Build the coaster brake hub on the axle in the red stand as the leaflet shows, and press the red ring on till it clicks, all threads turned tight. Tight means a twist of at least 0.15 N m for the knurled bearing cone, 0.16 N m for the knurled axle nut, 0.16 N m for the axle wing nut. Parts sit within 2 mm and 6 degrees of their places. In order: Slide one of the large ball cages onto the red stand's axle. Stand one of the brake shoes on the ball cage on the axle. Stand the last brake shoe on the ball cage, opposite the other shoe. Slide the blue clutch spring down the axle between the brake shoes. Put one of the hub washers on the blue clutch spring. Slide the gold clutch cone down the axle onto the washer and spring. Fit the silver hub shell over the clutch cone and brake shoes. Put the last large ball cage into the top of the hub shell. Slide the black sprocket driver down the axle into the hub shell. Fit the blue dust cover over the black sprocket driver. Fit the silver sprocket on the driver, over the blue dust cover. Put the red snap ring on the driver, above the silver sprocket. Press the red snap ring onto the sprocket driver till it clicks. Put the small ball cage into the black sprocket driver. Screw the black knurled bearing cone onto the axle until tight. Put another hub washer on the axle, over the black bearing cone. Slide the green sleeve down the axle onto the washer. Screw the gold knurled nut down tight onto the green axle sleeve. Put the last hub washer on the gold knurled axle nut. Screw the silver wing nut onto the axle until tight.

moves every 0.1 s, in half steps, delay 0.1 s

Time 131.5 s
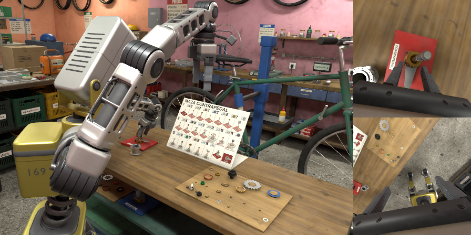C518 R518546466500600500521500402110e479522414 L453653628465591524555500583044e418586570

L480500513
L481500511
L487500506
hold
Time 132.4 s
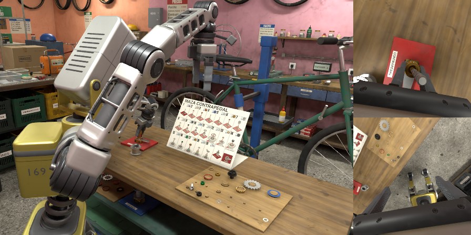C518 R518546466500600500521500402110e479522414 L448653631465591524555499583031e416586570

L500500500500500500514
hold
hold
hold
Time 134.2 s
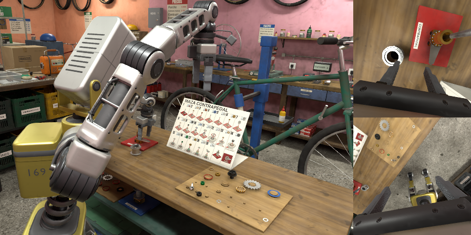C518 R518546466500600500521500402110e479523415 L457648605489599508558500581060e402581568

L457510454487504485500
L469506468491502490500
L484504484494502494500
hold
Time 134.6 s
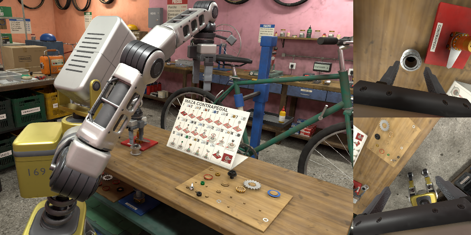C518 R518546466500600500521500402110e479522414 L449649596500600500560500580060e387579562

hold
hold
L500512500
L500524500
L500528500
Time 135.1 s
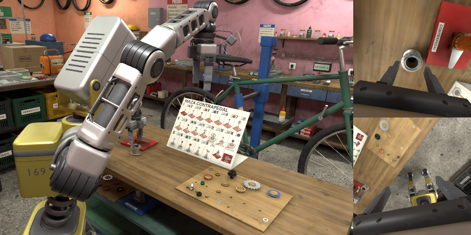C518 R518546466500600500521500402110e479522414 L449651596500600500561500580060e387579562

L500522500
L500514500
L498510501
hold
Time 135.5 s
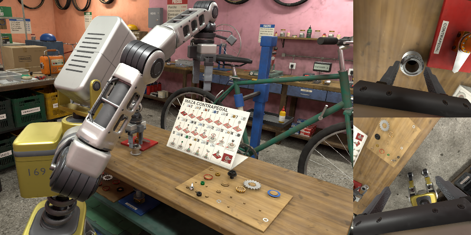C518 R518546466500600500521500402110e479522414 L449656595500600500561500580060e388579562

hold
L502500499500500500460
L500500500500500500460
L500500500500500500460
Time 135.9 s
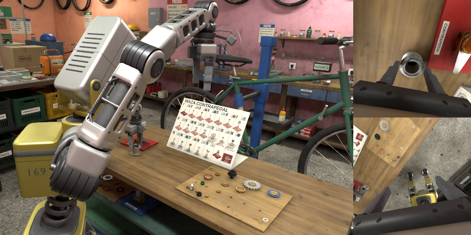C518 R518546466500600500521500402110e479522414 L448656596500600500560500580060e388579562

L500500500500500500490
L500500500500500500490
L500500500500500500490
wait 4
L500478500
L500454500
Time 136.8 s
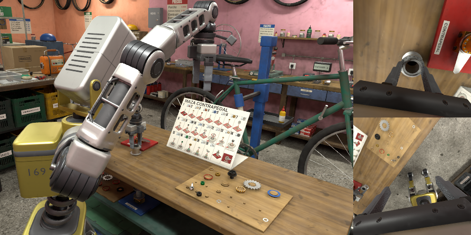C518 R518546466500600500521500402110e479522414 L449655596500600500561500580047e388579562

L500426500
L501408502e488500493
L501400512e496504498
L500400522e508504504
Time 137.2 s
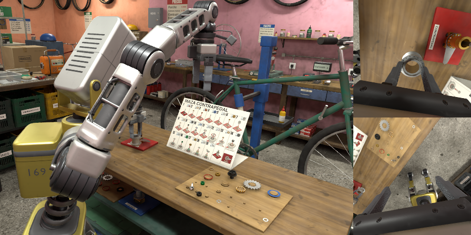C518 R518546466500600500521500402110e479522415 L449639596500600500561500580047e386579561

L501406538e522504512
L502416557
L503434575503500501500
L503452587
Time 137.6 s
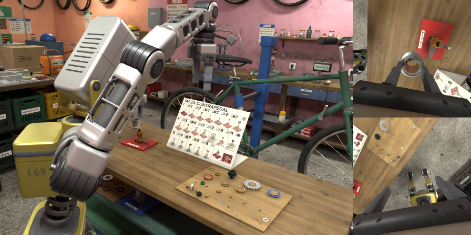C518 R518546466500600500521500402110e479522414 L449619606500600499561500580047e391580564

L503470594
L502484593
L501496574
L502500549
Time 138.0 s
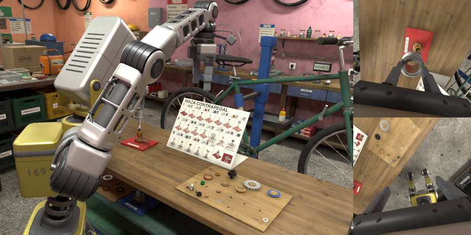C518 R518546466500600500521500402110e479522414 L449614625500600499560500580047e407581569

L501500526
hold
L499498503500500500500
hold
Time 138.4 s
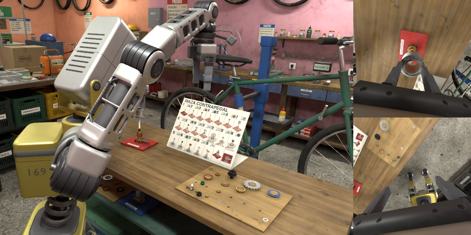C518 R518546466500600500521500402110e479522414 L449614630500600500561500580047e415581570

L502500499
hold
hold
L500518500
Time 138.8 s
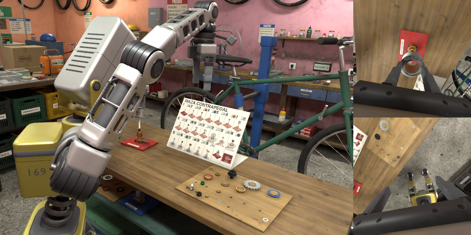C518 R518546466500600500521500402110e479522414 L449614630500600500561500580047e415581570

L500540500
L497560499
L497570499
L500566500
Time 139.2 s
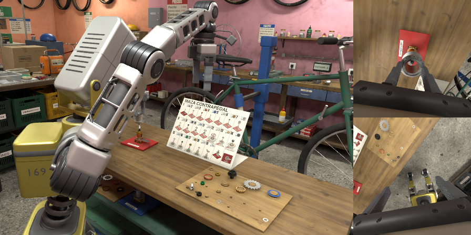C518 R518546466500600500521500402110e479522415 L449624630500600500561500580047e412582570

L500556500
L499538498
L500520500
L500508500
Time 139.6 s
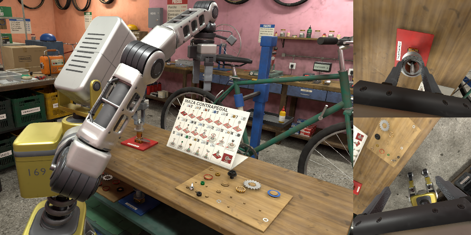C518 R518546466500600500521500402110e479522414 L449635630500600500560500580047e410582570

hold
hold
hold
L500502500
L500506500
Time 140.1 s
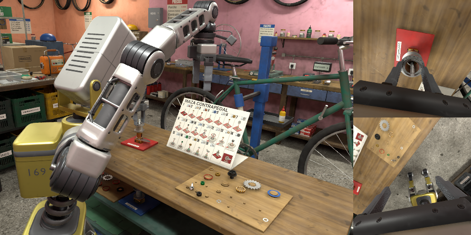C518 R518546466500600500521500402110e479522414 L449636630500600500561500580047e410582570

L500508500
L500510500
L500510500
L500508500
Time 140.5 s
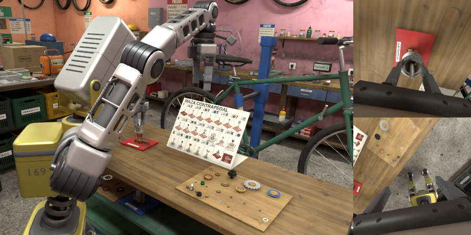C518 R518546466500600500521500402110e479522414 L449638630500600500561500580047e410582570

hold
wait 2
L502500499
hold
L501500497
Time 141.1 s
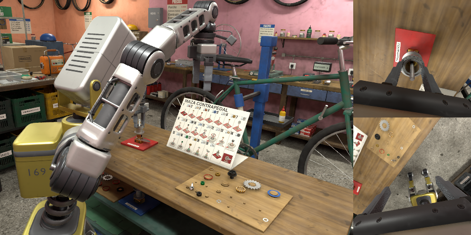C518 R518546466500600500521500402110e479522414 L449639630500600500560500580047e410583570

hold
hold
hold
L500500500
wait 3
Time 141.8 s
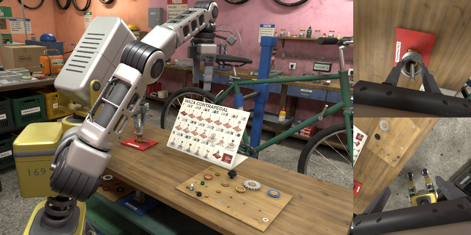C518 R518546466500600500521500402110e479522414 L449640630500600500561500580047e410582570

hold
L498500501
hold
L500502500
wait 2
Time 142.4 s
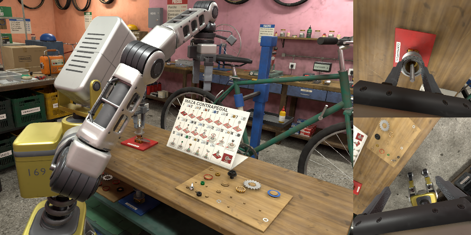C518 R518546466500600500521500402110e479522415 L449640630500600500561500580047e410583570

L500500500
L500502500
L500506500
L500508500
L500508500
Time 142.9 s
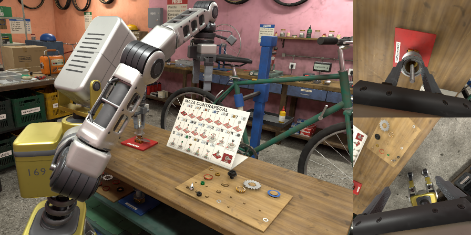C518 R518546466500600500521500402110e479522414 L449641630500600500561500580047e410583570

L499508498
L499508498
L500508500
L500510500
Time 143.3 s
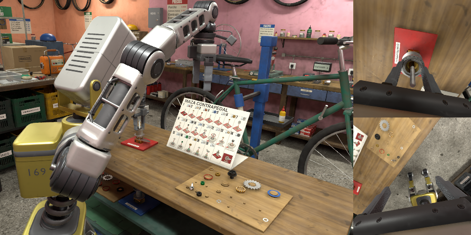C518 R518546466500600500521500402110e479522414 L449644630500600500560500580047e410583570

L500510500
L500506500
L500502500
hold
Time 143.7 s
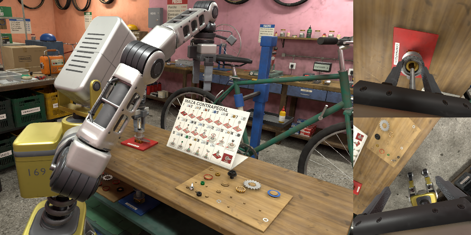C518 R518546466500600500521500402110e479522414 L449645630500600500561500580047e410583570

hold
L500500500500500500513
hold
hold
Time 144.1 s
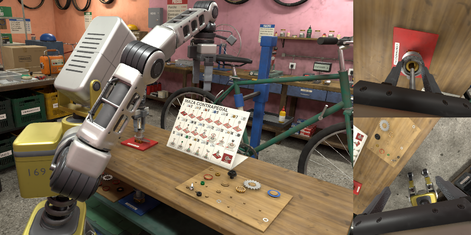C518 R518546466500600500521500402110e479522414 L449646630500600500561500580060e410583570

hold
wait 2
L500478500
L500454500
L502428496
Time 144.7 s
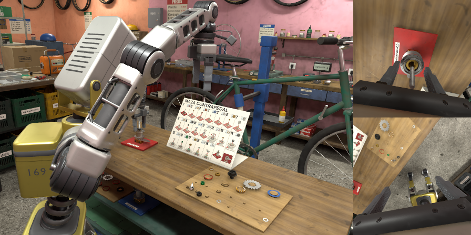C518 R518546466500600500521500402110e479522414 L449642630500600500561500580060e410583570

L509416489500502500493
L533428470500508500500
L556454450501514502500
L570486436501518502500
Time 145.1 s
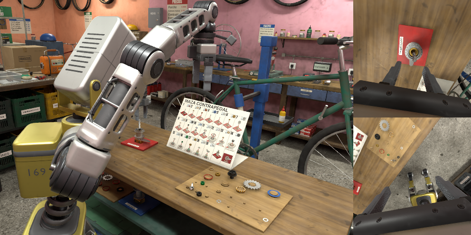C518 R518546466500600500521500402110e479522415 L454627625500600500564500577053e409582569

L574508431500520500500
L576520430497520499500
L578520430497518499500
L577520431500518500500
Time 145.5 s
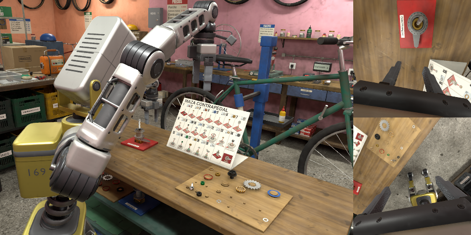C518 R518546466500600500521500402110e479522415 L470628611500600500574500567053e411582570

L576518430500520500500
L576518430500520500500e539508505
Re500498500 L576518430500518500500e546506503
L577518431499518498500
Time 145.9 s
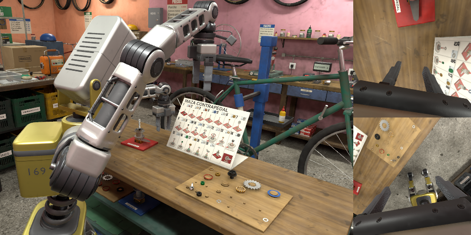C518 R518546466500600500521500402110e479522414 L489633593500600501584500554053e421585571

L577518431499520498500
L574520431500520500500
L574520431500518500500
L577518431500518500500
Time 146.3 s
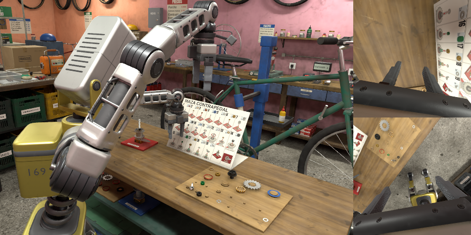C518 R518546466500600500521500402110e479522414 L503636580500600501590500543053e430587570

L577518431500518500500
L575518432500520500500
L574518431500520500500
L576518430499518498500
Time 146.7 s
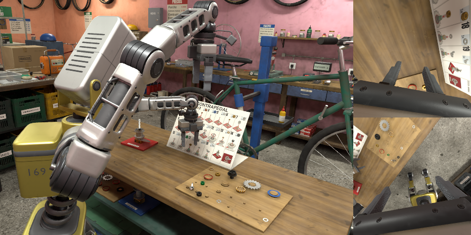C518 R518546466500600500521500402110e479522414 L522641563499600501596500528053e450592564

L576518430499518498500
L577518431500520500500
L577518431500520500500
L577518431500518500500
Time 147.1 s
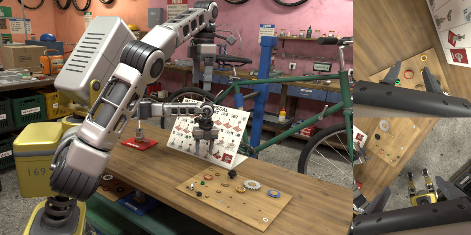C518 R518546466500600500521500402110e479522414 L537644550499600500599501516053e463594557

L575518433502518499500
L571518433501518497500
L567518438499518498500
L552512453500514500500
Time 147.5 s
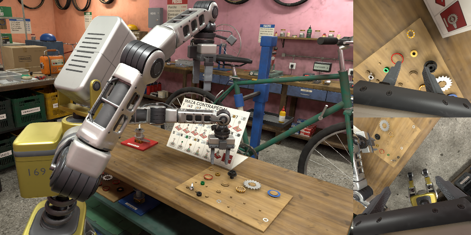C518 R518546466500600500521500402110e479522414 L553649535500600500600500502053e479594543

L535508467502508499500
L519504485
hold
L500500500500500500500
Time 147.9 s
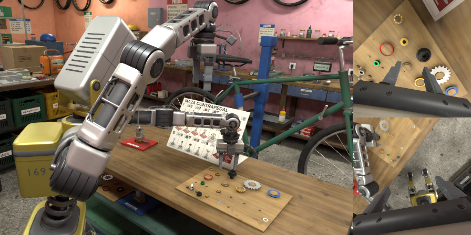C518 R518546466500600500521500402110e479522414 L559650529500600501600500497053e487594531

hold
B500500499
B500500489
B500500472
B500500458
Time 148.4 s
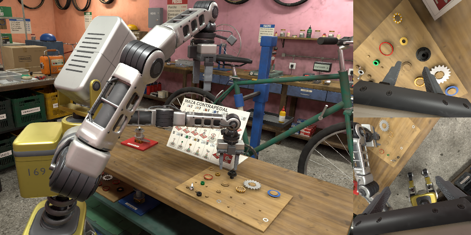C518 R519546464500600500518500402110e478522412 L561650526500600500600500494053e491594528

R502500496 L502500496500502500500 B500500454
B500500462
B500500479
hold
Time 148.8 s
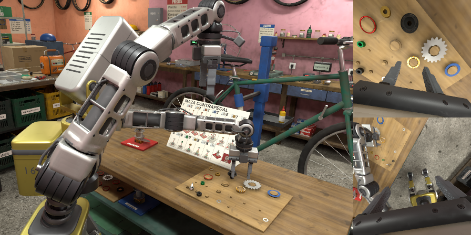C518 R521546452500600500507500400110e475522407 L570650509500600500598500482053e499594520

R498500504 L500500506
hold
hold
hold
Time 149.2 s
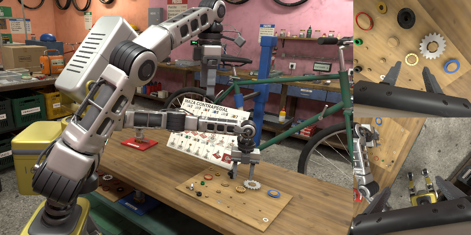C518 R521546452500600500506500400110e475522406 L571650508500600500598500481053e500594520

L500514500
L499530501
L497534500
L497530500
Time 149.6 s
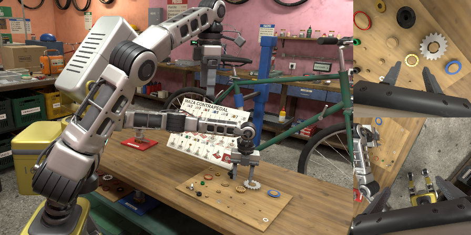C518 R521546452500600500506500400110e475522406 L571653508500600500598500481053e500595520

L500516500
L500506500
L500500500
hold
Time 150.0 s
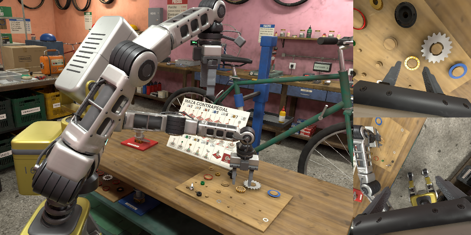C518 R521546452500600500506500400110e475522406 L571657508500600500598500481053e499597519

hold
hold
L500516500499498499500
L501532501
L501530501
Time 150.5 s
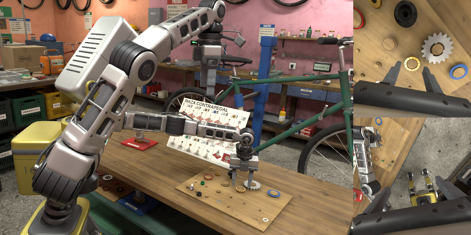C518 R521546452500600500506500400110e475522406 L570660508500600500598500482053e499597519

L501516499
L499508499
hold
hold
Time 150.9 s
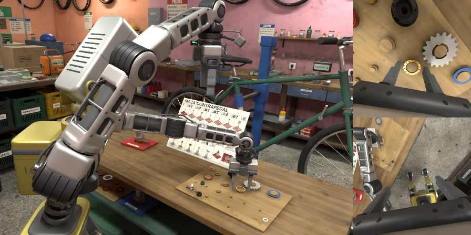C518 R521546452500600500506500400110e475522406 L571663508501600500598499482053e499599518

L500500500499500501460
L500500500499500501460
L501498499500500500460
hold
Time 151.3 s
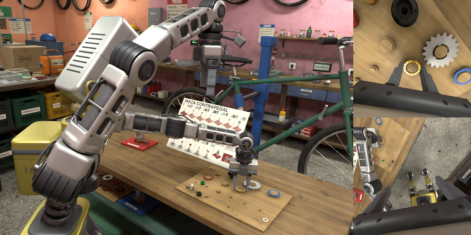C518 R521546452500600500506500400110e475522406 L571663508500600499598500482040e499599518

hold
hold
L499478501
L499452501
L497426503
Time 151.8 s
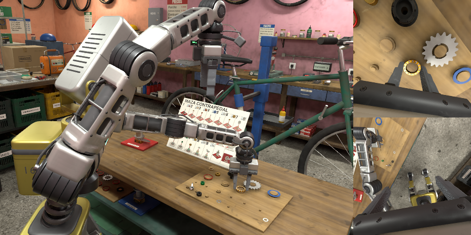C518 R521546452500600500506500400110e475522406 L571661508500600500598500482040e499599518

L497408506
L489400515
L478402526
L465414542500498500500
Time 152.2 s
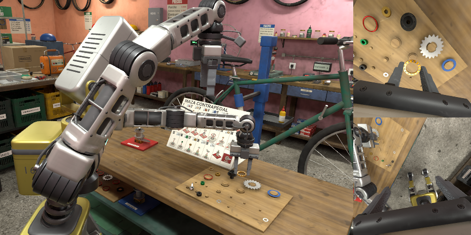C518 R521546452500600500506500400110e475522406 L569643510500600500598500482040e498591524

L455428557501496501500
L446448571500496503500
L441464578
L437482582499496501500
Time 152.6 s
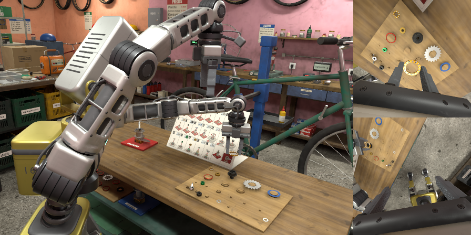C518 R521546452500600500506500400110e475522406 L560627522500600500599500484040e491585538

L434492582
L434496582500496500500
L435498583500496500500
L434500585
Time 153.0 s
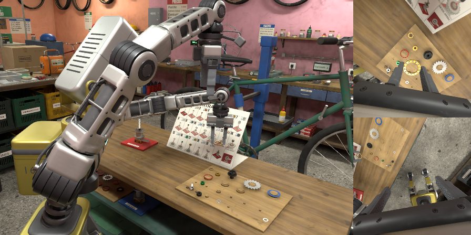C518 R521546452500600500506500400110e475522406 L546624540500600500599500487040e477585553

L435498583501496501500
L435496583500496500500
L435498583500496500500
L434500585
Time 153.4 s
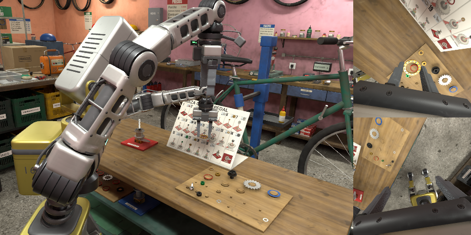C518 R521546452500600500506500400110e475522406 L532623558500600500599500489040e462585563

L435498583501496501500
L435498583500496500500
L435498583500496500500
L435498583500496500500
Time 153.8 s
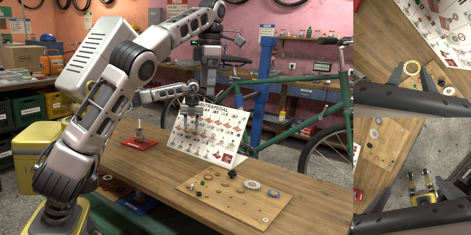C518 R521546452500600500506500400110e475522406 L517623576500600500600500492040e447584568

L435498583501496501500
L434498585501496501500
L434498585500496500500
L435498583500496500500
